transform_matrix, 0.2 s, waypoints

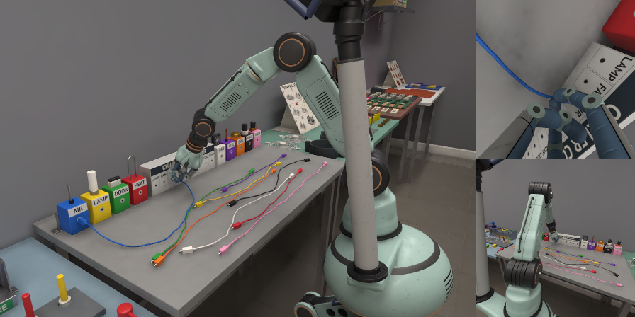R 556 115 863, 47 0 -88, 88 0 47, 13, tips 0 28 101, 6 2 144, -8 3 145. Base. Camera -254 933 1354, 53 -77 -34, -82 -57 1
matrix: 0.001 0.881 0.473 0.556 1.000 -0.003 0.003 0.115 0.004 0.473 -0.881 0.863; gripper: 0.013; thumb: 0.000 0.028 0.101; index: 0.006 0.002 0.144; middle: -0.008 0.003 0.145
base: 0.000 0.000 0.000

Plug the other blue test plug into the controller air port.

matrix: -0.002 0.881 0.473 0.553 1.000 0.001 0.003 0.115 0.002 0.473 -0.881 0.863; gripper: 0.012; index: -0.008 -0.002 0.135; middle: 0.005 0.002 0.138
